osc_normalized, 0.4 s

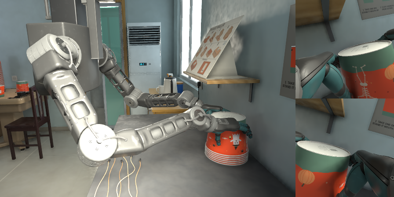R 672 -77 116, 41 38 -83, 89 0 45, 96, tips 15 -12 122, 21 100 126, 4 106 125, -13 107 122. L 672 67 111, 40 -38 -84, -90 2 -44, 96, tips 15 13 123, 21 -105 124, 4 -106 125, -13 -107 122. Base. Camera 405 -861 453, -9 97 -21, 100 9 -2

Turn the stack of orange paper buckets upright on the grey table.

[0.000, 0.000, 0.000, 0.000, 0.000, 0.000, -0.76, -0.008, 0.001, -0.006, 0.000, 0.000, 0.000, 0.000, 0.000, 0.000, 0.000, 0.000, 0.000, 0.000, 0.000, 0.000, 0.000, 0.000, 0.000, -0.84, 0.004, -0.009, 0.001, -0.001, 0.038, 0.014, 0.000, 0.000, 0.000, 0.000, 0.000, 0.000, -0.028, -0.005, 0.077]
